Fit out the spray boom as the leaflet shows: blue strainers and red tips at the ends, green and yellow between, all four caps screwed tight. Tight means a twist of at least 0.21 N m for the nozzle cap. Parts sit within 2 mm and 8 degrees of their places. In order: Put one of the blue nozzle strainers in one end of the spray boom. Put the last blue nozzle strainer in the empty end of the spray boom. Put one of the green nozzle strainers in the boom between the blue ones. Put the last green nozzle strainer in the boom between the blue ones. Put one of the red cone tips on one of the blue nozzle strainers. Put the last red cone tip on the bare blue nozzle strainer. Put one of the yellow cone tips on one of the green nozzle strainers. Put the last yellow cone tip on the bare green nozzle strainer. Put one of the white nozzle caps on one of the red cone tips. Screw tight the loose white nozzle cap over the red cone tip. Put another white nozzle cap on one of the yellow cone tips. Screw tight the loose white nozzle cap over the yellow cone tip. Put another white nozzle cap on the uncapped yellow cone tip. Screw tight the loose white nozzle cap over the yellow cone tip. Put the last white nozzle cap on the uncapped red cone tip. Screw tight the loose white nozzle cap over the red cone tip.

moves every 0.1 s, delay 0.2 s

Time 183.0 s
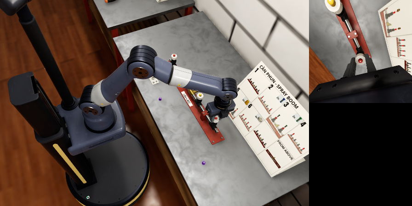C557 R568761391501600500600499508029e487675400

R499499500500557500500
R499499500500551500500
R499499500500532500500
R499499500500512500500
hold
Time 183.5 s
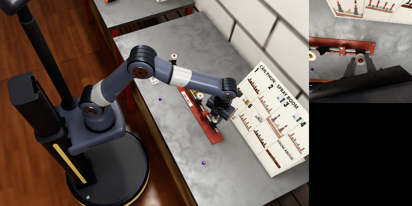C557 R568761391501600500560499420029e487675400

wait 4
R498498500
hold
hold
R498498500500500500514
R498498500500500500509
hold
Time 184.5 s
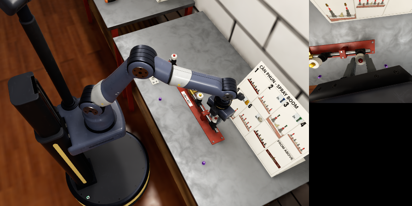C557 R568761391501600500557499418031e487675400

hold
R499500499500488500500
R499500499500467500500
R499500500500451500500
R499499500500443500500
